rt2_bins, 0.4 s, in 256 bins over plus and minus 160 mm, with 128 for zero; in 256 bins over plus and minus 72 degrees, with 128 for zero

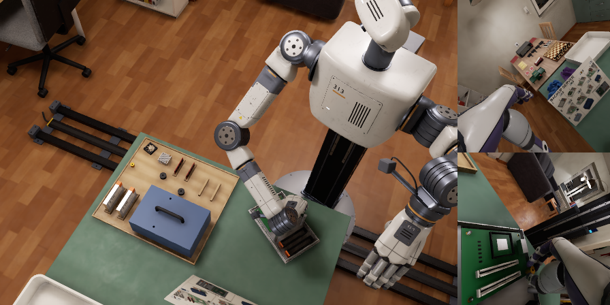R 302 9 36, -19 25 -95, -91 -40 9, 7, tips 13 36 124, 24 58 125, 7 58 125, -10 40 64, -21 39 58. L 522 261 602, 0 0 -100, -100 0 0, 96, tips 15 12 123, 21 -106 124, 4 -106 125, -13 -107 122, -28 -104 102. Base. Camera 954 171 1487, -42 -30 -86, -62 79 3

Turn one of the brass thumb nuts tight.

0 127 127 128 129 128 62 255 129 129 128 128 126 128 127 126 128 128 128 125 128 128 126 128 128 128 128 128 128 0 128 128 128 128 128 128 128 128 128 128 128 128 128 128 128 128 128 128
